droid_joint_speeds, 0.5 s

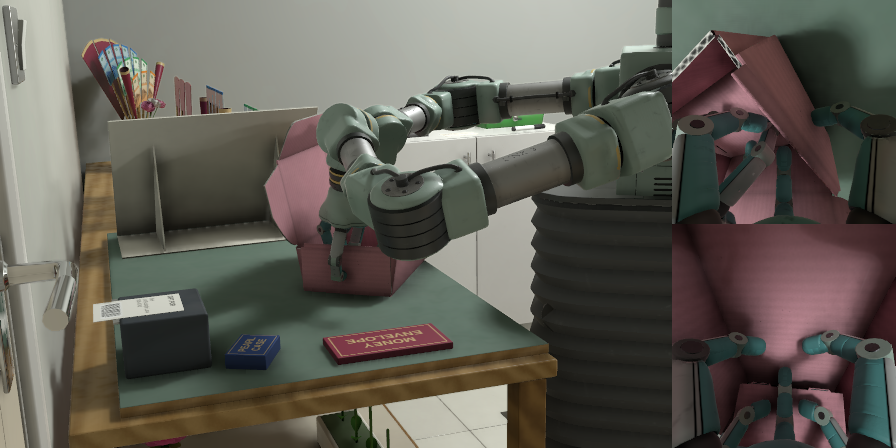R joints 86 10 -93 88 -125 89 85, 518 54 27, 12 17 -98, -85 52 -1, 49, tips 0 -30 133, 27 15 133, -31 20 148. L joints 69 34 -64 103 -141 113 114, 517 121 51, 10 -23 -97, 3 97 -23, 48, tips 0 40 134, 24 -14 132, -24 -14 132. Torso joints 242. Base. Camera 90 1405 439, 32 -92 -23, -95 -32 -4

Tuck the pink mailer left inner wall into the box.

[0.00, 0.00, 0.00, 0.00, 0.00, 0.00, 0.00, 0.58, 0.000, 0.000, 0.000, 0.000, 0.000, 0.000, 0.001, -0.011, 0.000, 0.38, 0.00, -0.21, -0.02, 0.02, 0.32, -0.13, 0.72, 0.000, -0.017, -0.007, 0.003, -0.003, 0.002, -0.003, -0.002, 0.000, 0.000, 0.000, 0.000, -0.002]
